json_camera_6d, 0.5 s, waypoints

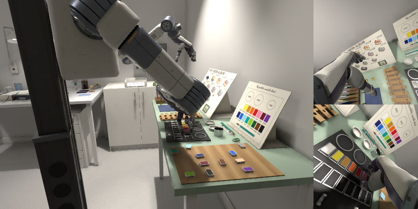R 148 125 903, 1 100 6, 100 -1 0, 14, tips 14 27 124, 15 68 125, 6 45 63, -11 43 56, -22 42 51. L 170 -263 1076, 3 96 28, -94 12 -32, 96, tips 15 12 123, 21 -106 124, 4 -106 125, -13 -107 122, -28 -104 102. Base. Camera 398, -3 -96 -28
{"right": {"position": [0.148, 0.125, 0.903], "rotation": [0.004, -0.063, 0.998, 1.000, -0.008, -0.005], "gripper": 0.014, "thumb": [0.014, 0.027, 0.124], "index": [0.015, 0.068, 0.125], "middle": [0.006, 0.045, 0.063], "ring": [-0.011, 0.043, 0.056], "little": [-0.022, 0.042, 0.051]}, "left": {"position": [0.170, -0.263, 1.076], "rotation": [0.338, 0.250, -0.907, -0.941, 0.121, -0.317], "gripper": 0.096, "thumb": [0.015, 0.012, 0.123], "index": [0.021, -0.106, 0.124], "middle": [0.004, -0.106, 0.125], "ring": [-0.013, -0.107, 0.122], "little": [-0.028, -0.104, 0.102]}, "base": [0.000, 0.000, 0.000]}

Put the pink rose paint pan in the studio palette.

{"right": {"position": [0.147, 0.117, 0.900], "rotation": [0.004, -0.102, 0.995, 1.000, -0.011, -0.005], "gripper": 0.025, "thumb": [0.014, 0.019, 0.124], "index": [0.015, 0.075, 0.125], "middle": [0.006, 0.044, 0.068], "ring": [-0.010, 0.041, 0.058], "little": [-0.022, 0.040, 0.053]}, "left": {"position": [0.171, -0.262, 1.076], "rotation": [0.339, 0.250, -0.907, -0.940, 0.121, -0.318], "gripper": 0.096, "thumb": [0.015, 0.012, 0.123], "index": [0.021, -0.106, 0.124], "middle": [0.004, -0.106, 0.125], "ring": [-0.013, -0.107, 0.122], "little": [-0.028, -0.104, 0.102]}, "base": [-0.001, 0.000, 0.000]}
